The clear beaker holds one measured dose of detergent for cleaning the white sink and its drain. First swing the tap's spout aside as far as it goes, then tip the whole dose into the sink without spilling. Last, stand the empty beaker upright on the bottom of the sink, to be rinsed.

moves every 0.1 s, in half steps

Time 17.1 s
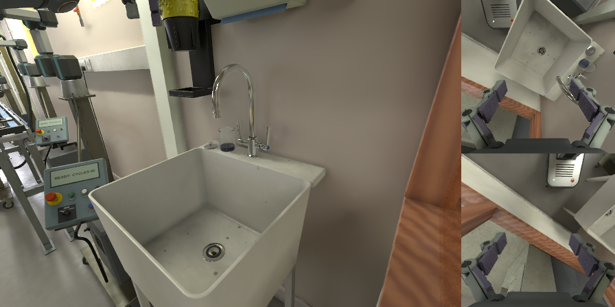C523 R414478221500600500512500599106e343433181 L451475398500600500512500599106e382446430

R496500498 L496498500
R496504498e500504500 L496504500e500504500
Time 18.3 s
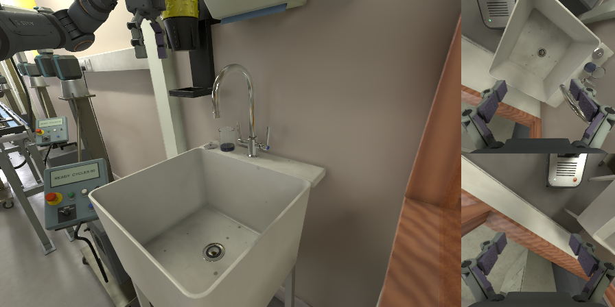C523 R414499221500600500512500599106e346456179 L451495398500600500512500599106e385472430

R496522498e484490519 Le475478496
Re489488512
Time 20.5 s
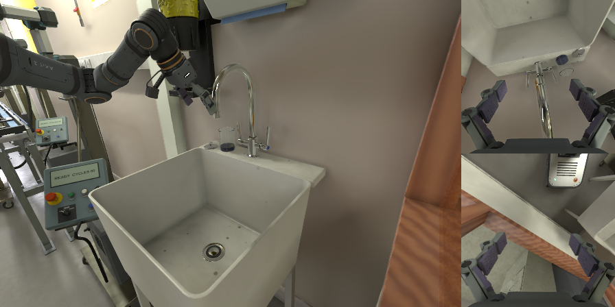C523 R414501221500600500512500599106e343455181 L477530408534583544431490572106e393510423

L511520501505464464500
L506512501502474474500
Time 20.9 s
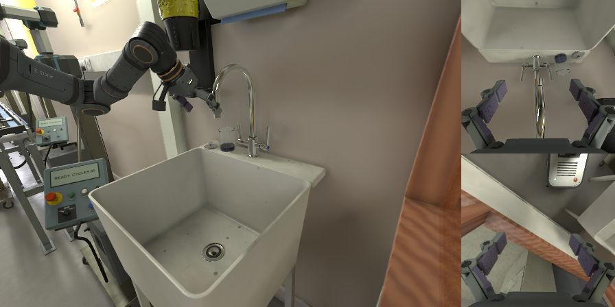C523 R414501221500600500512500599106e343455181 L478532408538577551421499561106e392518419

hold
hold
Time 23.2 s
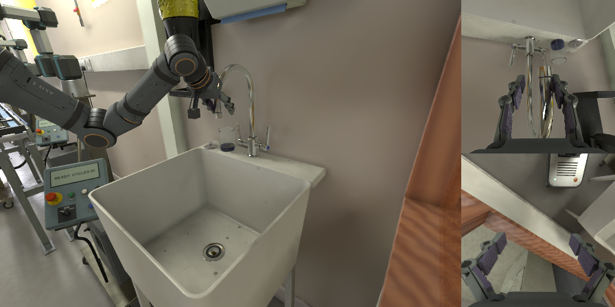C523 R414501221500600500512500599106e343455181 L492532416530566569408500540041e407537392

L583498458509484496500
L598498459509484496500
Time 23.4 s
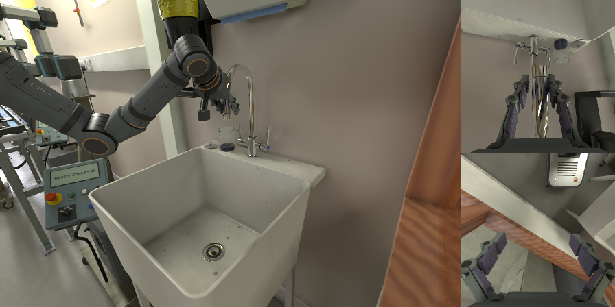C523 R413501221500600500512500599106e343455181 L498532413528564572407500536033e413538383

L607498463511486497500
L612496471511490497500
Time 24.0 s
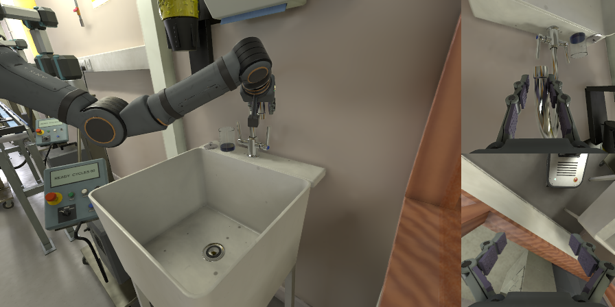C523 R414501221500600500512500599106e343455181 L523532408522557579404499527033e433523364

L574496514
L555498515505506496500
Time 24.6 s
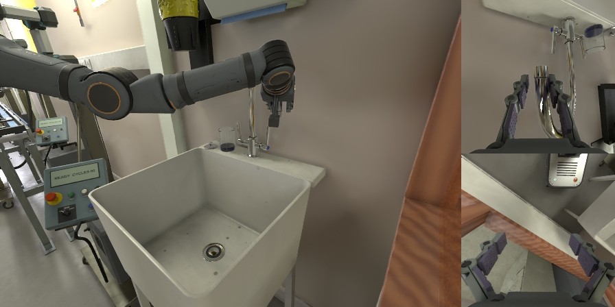C523 R413501221500600500512500599106e343455181 L534532410524554580404500529034e440510362

hold
hold
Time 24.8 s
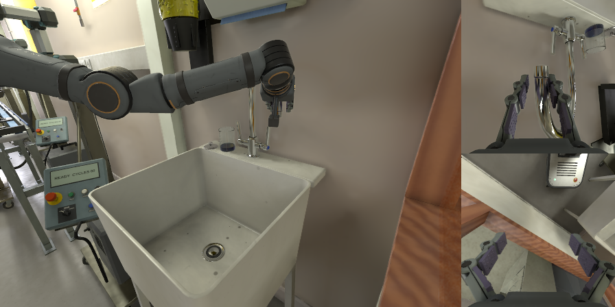C523 R413501221500600500512500599106e343455181 L534532410525554580404500530034e440510362

hold
L498500495498504499540
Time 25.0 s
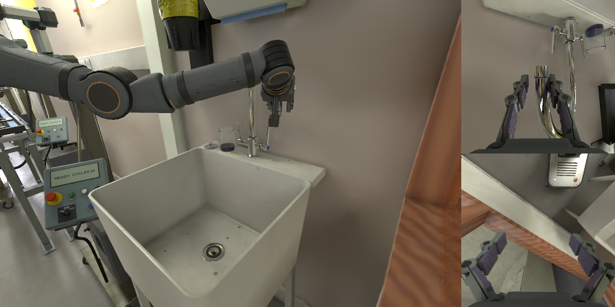C523 R413501221500600500512500599106e344455181 L534532410525554580404500530035e440509362

L488502485496508500540
L471506469493512501540
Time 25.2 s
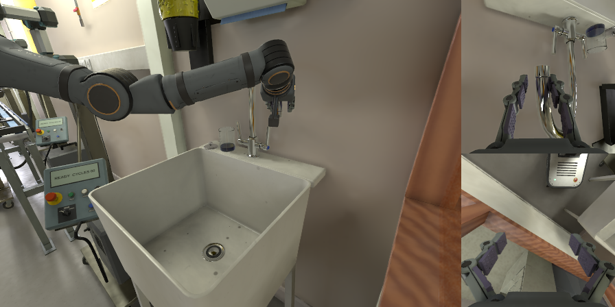C523 R414501221500600500512500599106e343455181 L535532409526555580405500531042e439511362

L449510460492516503540
L429516454489518503539
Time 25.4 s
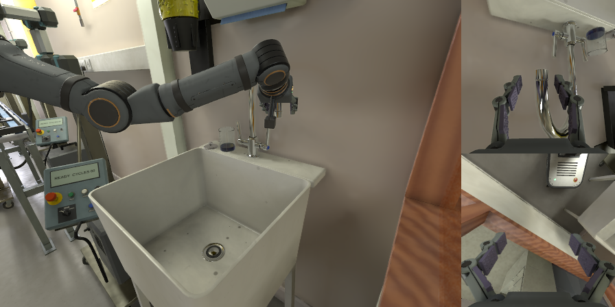C523 R414501221500600500512500599106e344455181 L532533406529556577406500535067e436518362

L413526459487518504500
L403538488485514503500
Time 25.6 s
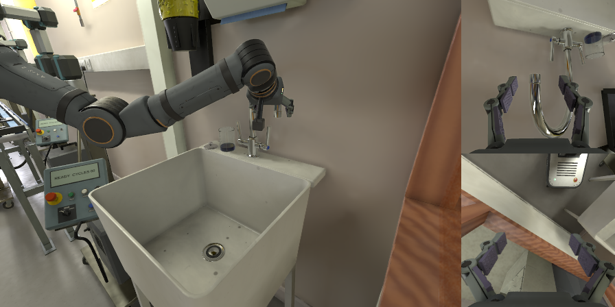C523 R414501221500600500512500599106e343455181 L526534402532559574408500540077e431526363

L396548522486512502500
L397552559487506500500
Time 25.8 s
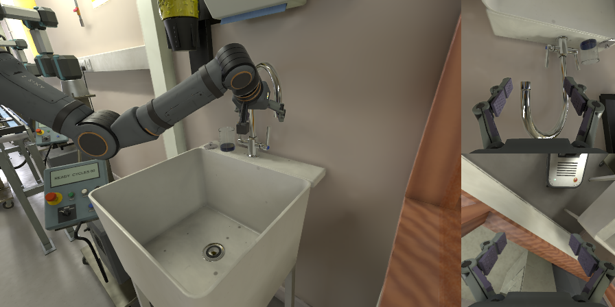C523 R413501221500600500512500599106e344456181 L519538402535562570410502543093e424533366

L402552584489502499500
L407550600
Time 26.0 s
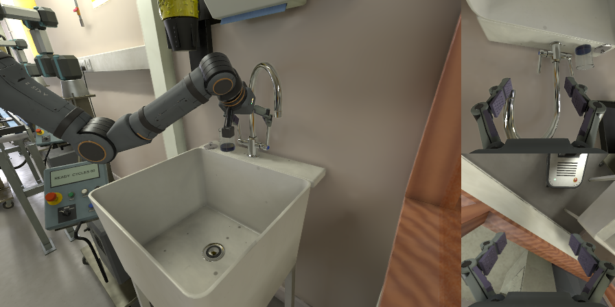C523 R414501221500600500512500599106e344456181 L511542407536564568410504544092e416538375

L414546609496496500500
L418544613497496501500
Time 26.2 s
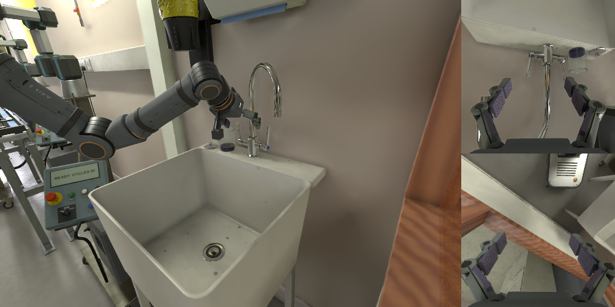C523 R414501221500600500512500599106e344456181 L504546416536565567410505544092e409540385

L422542615496494503500
L426540617497494505500
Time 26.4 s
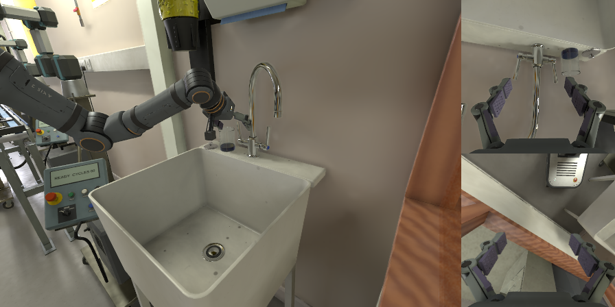C523 R414501221500600500512500599106e344456181 L498550424535565567410505543092e402538396

L427540618496494507500
L435536615496496507500
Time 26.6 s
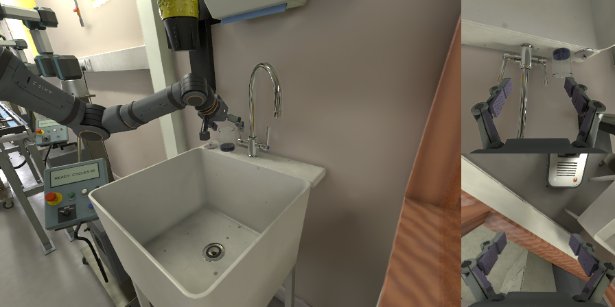C523 R414501221500600500512500599106e344455181 L493553434533566567409504541092e395533406

L442534607496498507500
L454528593497500505500
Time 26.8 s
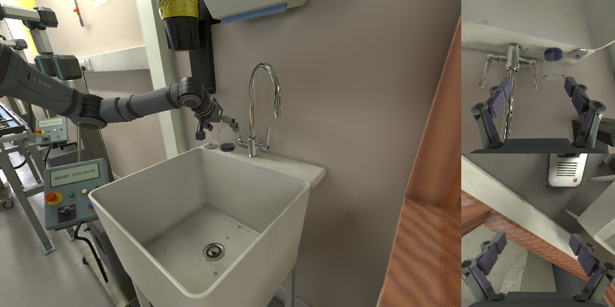C523 R414501221500600500512500599106e344455181 L488556442531568567409502541092e390526414

L464524578497502505500
L476518560
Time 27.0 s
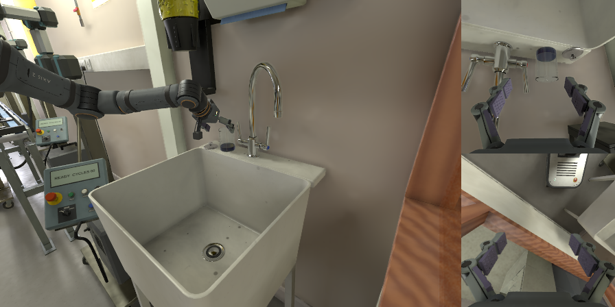C523 R413501221500600500512500599106e344455181 L485558449531568566409501541092e387520419

L482512543498502504500
L489506526
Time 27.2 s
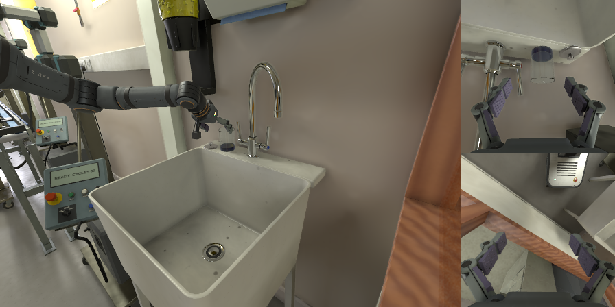C523 R414501221500600500512500599106e344455181 L484560453530569565409501541092e385517421

hold
hold
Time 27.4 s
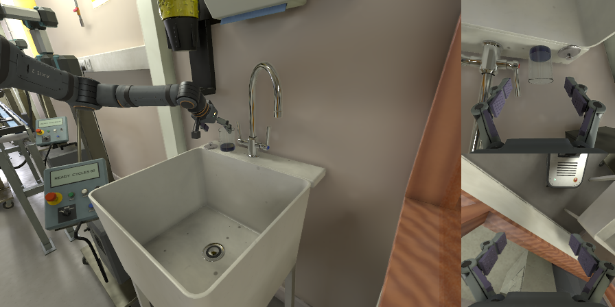C523 R414501221500600500512500599106e344455181 L483560455530569565409500542092e385515422

hold
hold
L498502508500504500500
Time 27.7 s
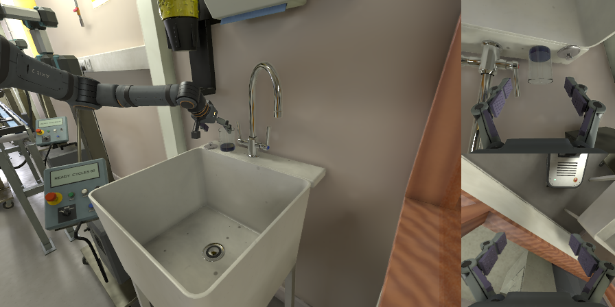C523 R414501221500600500512500599106e344455181 L483560455530570565409500542093e385515422

L499506520499508502500
L500516538499514502500
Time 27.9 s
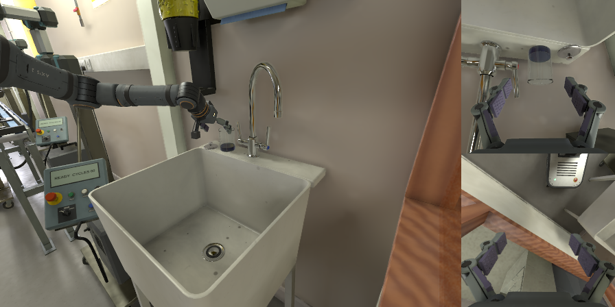C523 R414501221500600500512500599106e344455181 L483561457531570565410500544092e385514423

L503522551496520503500
L505530559496528503500
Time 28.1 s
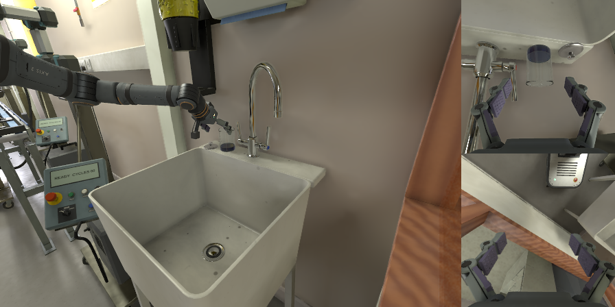C523 R414501221500600500512500599106e344455181 L484563461534570562412500548092e384512424

L511530562495534502500
L513532557496540503500
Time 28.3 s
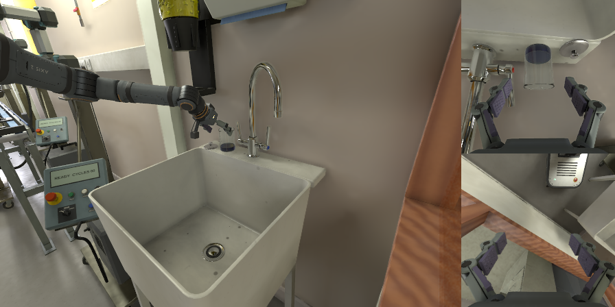C523 R414501221500600500512500599106e344455181 L484565464538571559416499554092e383509425

L517530549497542501500
L517528541500542500500
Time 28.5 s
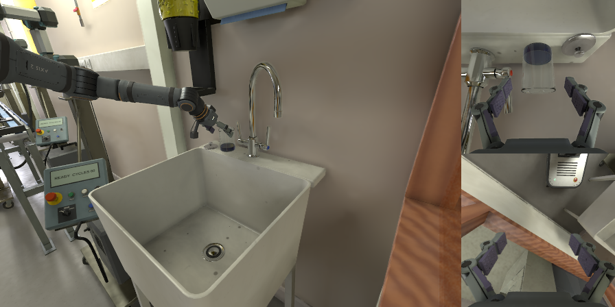C523 R414501221500600500512500599106e344455181 L486569470545572553424499565092e383508426

L517528532501540498500
L517526524502536496500
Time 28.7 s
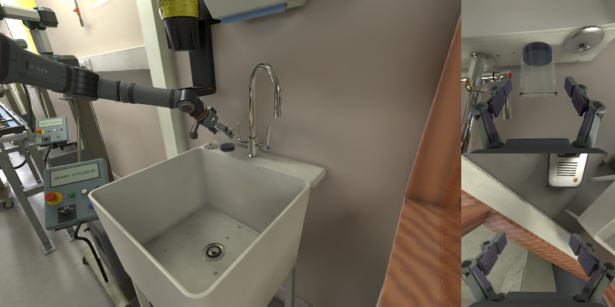C523 R414501221500600500512500599106e344455181 L488571472550572547432499573092e383509426

L515522519503532495500
L513516514503526495500
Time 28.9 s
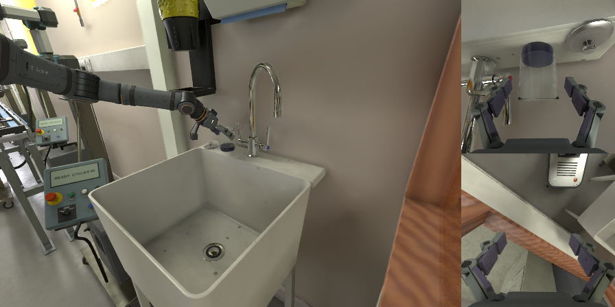C523 R414501221500600500512500599106e344455181 L489573474555571543438500579092e383510425

L509512509503518495500
L504506505502512496500
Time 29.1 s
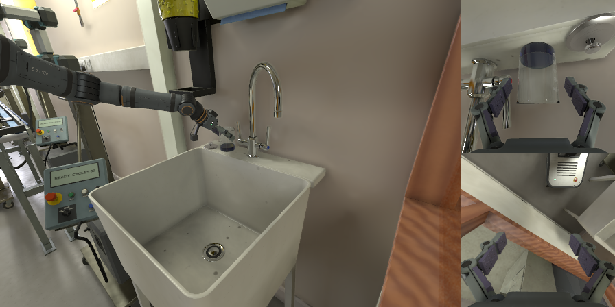C523 R414501221500600500512500599106e344455181 L490574475558570541442500582092e383511424

hold
hold
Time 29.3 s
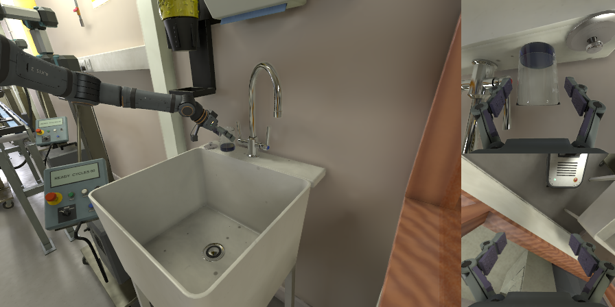C523 R414501221500600500512500599106e344455181 L490575475559570540444500583093e383512424

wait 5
L497496496
hold
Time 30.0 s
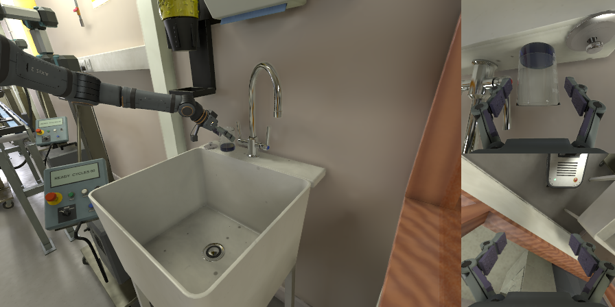C523 R414501221500600500512500599106e344455181 L490575475559570540444500583093e383512424

hold
hold
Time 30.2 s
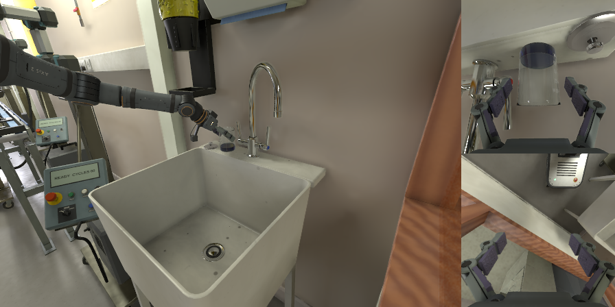C523 R414501221500600500512500599106e344455181 L490575475559570540444500583092e383512424

L498496499500500500470
hold
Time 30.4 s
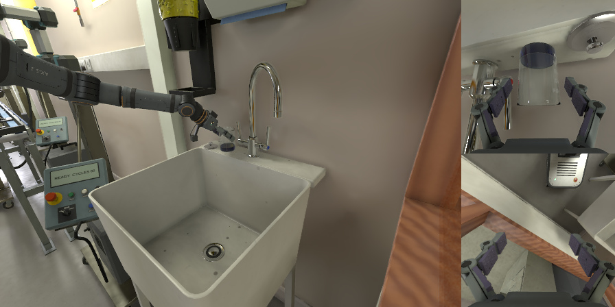C523 R414501221500600500512500599106e344455181 L490575475559570540444500583092e383512424

hold
hold
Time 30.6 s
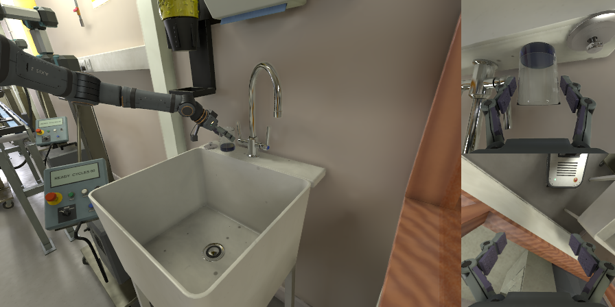C523 R414501221500600500512500599106e344455181 L490574475559570540444500583073e383512424

hold
hold
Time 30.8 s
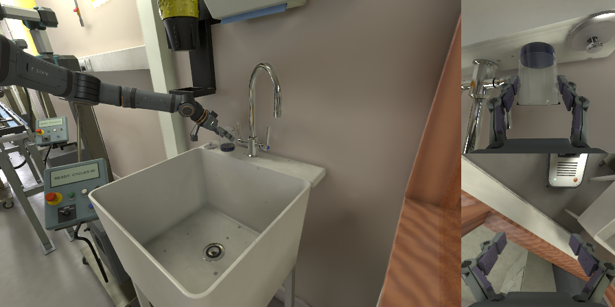C523 R414501221500600500512500599106e344455181 L490574475559570540444500583070e383512424

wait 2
L496498498500500500490
hold
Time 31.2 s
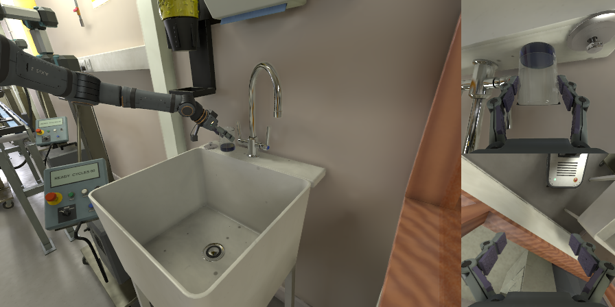C523 R414501221500600500512500599106e344455181 L490574475559570540444500583070e383512424

L496496498500498500500
L497490494500496500500
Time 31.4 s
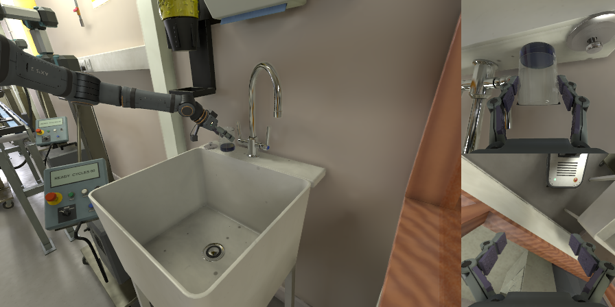C523 R414501221500600500512500599106e344455181 L490574475559570540444500583070e383512424

L497482489501490498500
L495468479501484498500
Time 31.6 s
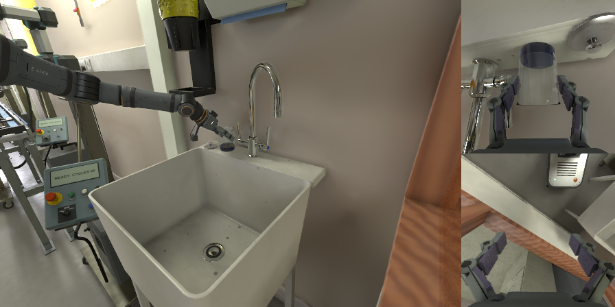C523 R414501221500600500512500599106e344455181 L490574474558570541442500582070e383511425

L493460467501478498500
L488458449500476500500
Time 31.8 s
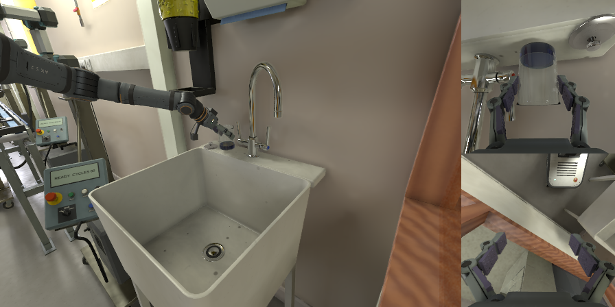C523 R414501221500600500512500599106e344455181 L490571472556570545437500577070e382509426

L487466430500476500500
L485476411500480500500
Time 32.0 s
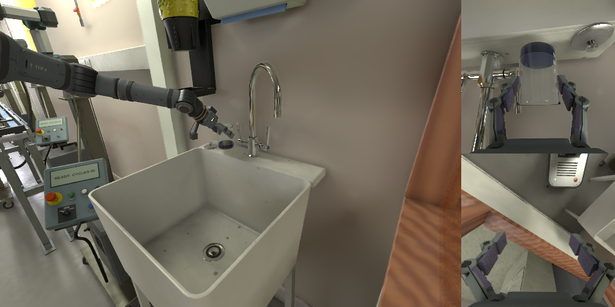C523 R413501221500600500512500599106e344455181 L489568466552570549432500573070e382506427

L482490396500484500500
L480504388500490500500
